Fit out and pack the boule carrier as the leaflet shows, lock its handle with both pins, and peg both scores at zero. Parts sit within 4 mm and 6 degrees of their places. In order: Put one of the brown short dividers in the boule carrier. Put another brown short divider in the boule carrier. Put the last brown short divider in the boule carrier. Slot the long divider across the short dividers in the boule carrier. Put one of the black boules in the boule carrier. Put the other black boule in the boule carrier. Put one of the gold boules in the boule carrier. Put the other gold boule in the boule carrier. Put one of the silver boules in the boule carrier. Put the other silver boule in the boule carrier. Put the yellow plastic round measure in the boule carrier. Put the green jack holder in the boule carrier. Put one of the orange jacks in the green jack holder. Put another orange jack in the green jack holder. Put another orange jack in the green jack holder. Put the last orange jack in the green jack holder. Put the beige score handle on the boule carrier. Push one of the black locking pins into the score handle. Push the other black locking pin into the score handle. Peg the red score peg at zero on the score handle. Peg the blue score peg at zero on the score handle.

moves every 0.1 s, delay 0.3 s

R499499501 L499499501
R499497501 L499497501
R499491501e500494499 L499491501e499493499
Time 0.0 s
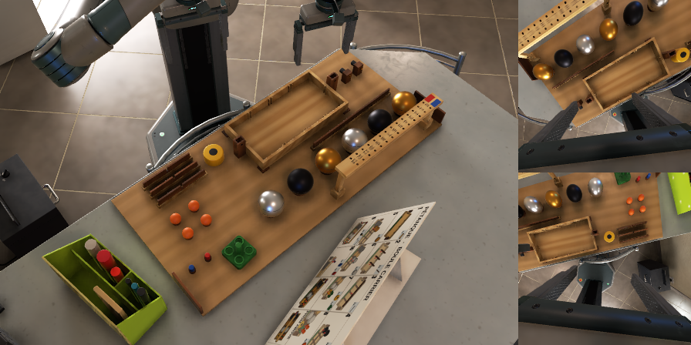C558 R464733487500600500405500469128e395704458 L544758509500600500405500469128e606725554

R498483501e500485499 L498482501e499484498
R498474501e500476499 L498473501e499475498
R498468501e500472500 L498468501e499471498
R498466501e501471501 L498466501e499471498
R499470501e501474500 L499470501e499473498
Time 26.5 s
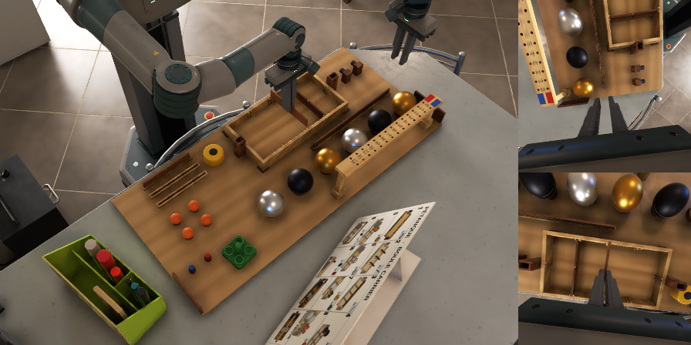C558 R523796495505600494424500436004e456715444 L602774522500600500435500576020e583713605

R498499500
R497499500
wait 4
R499500500
R498502500
R498504500
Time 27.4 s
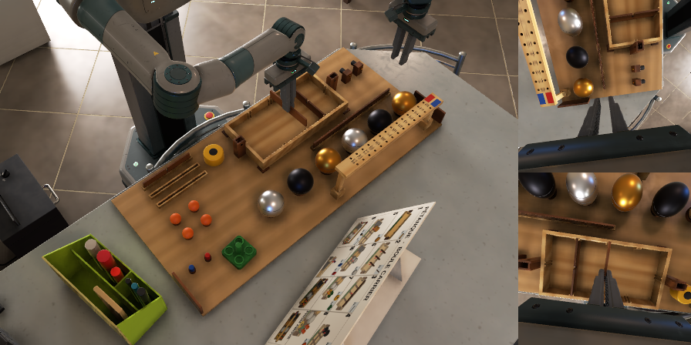C558 R523796495505600494424500436004e456715444 L602774522500600500435500576020e583713605

R498505500
R498505501
R498504501
R497503502
R496502503
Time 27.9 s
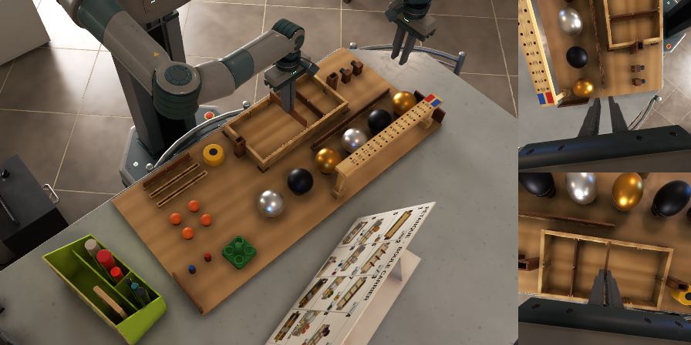C558 R523797495505600494424500436004e456716444 L602774522500600500435500576020e583713605

R497502503501500501500
R498502501502500501500
R499502501503500502500
R498503500504500503500
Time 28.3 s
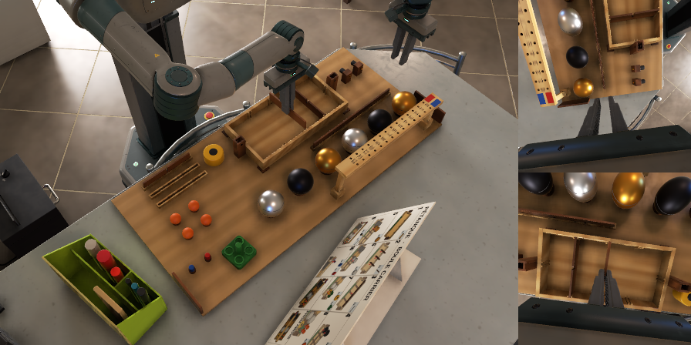C558 R522799496505600494424500436004e456717444 L602774522500600500435500576020e583713605

R498503500504500503500
R498503500503500502500
R499503500
R499503500
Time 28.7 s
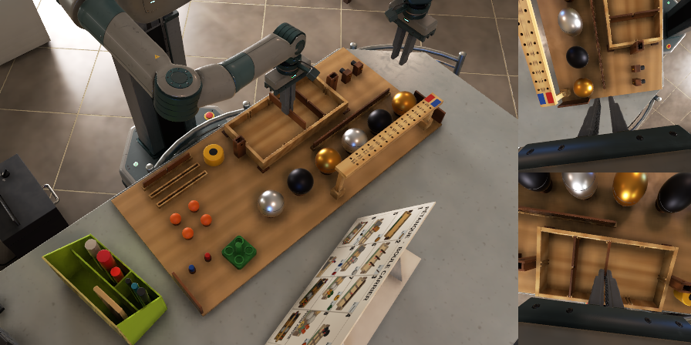C558 R522800496503600497424500435004e456718444 L602774522500600500435500576020e583713605

R499504499
R499504499500500500500
R499505499
R499505500
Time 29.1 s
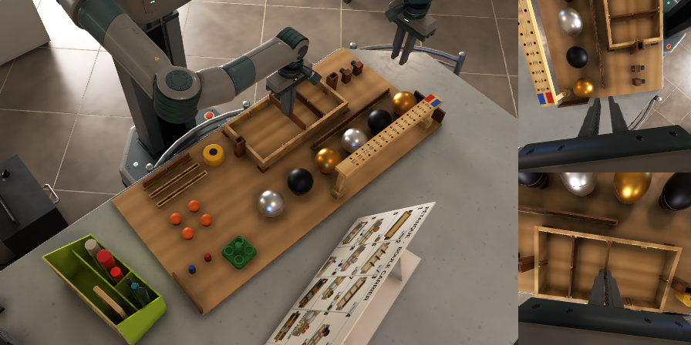C558 R522801496501600499424500435004e455720444 L602774522500600500435500576020e583713605

R499505500
R499505500
R499505500
R498505500
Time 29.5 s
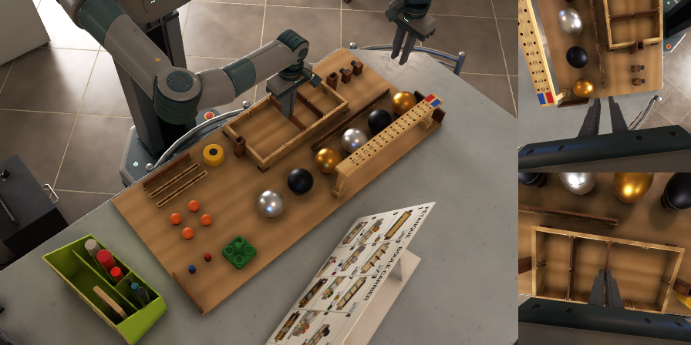C558 R523803495501600500424500435004e455721445 L602774522500600500435500576020e583713605

R498505500
R498505500
hold
hold
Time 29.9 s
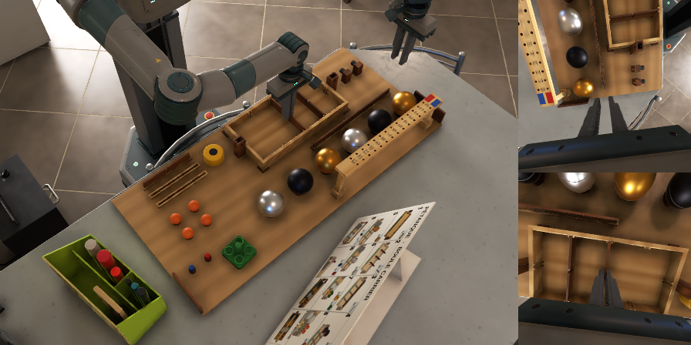C558 R523805495501600499424500435004e456722445 L602774522500600500435500576020e583713605

R499499500500500500515
R498498500500500500514
R499491500
R498483500
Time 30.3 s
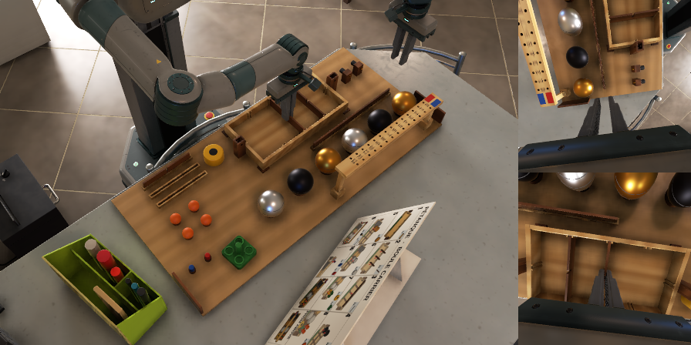C558 R523806495501600500424500435006e455723445 L602774522500600500435500576020e583713605

R495471499
R490464496500501500500
R482463491500505500500
R474469487500510500500
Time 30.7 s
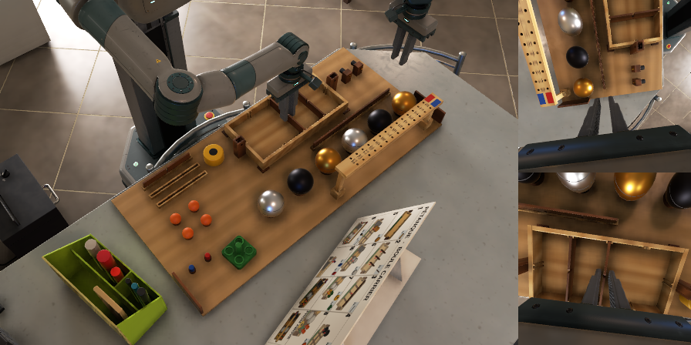C558 R523804495501600500424500435018e455721445 L602774522500600500435500576020e583713605

R469479484500515500500
R467487484500519500500
R465494483500521501500
R462497481500522501500
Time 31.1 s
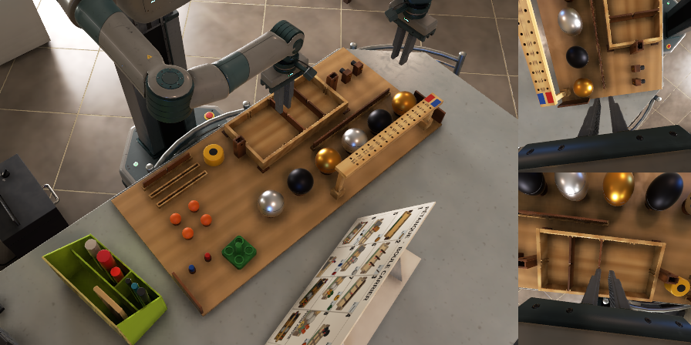C558 R518792493501600499420500440018e451714440 L602774522500600500435500576020e583713605

R459500479501523501500
R456501478501523500500
R455502477500523500500
R455502477500522501500e457499482
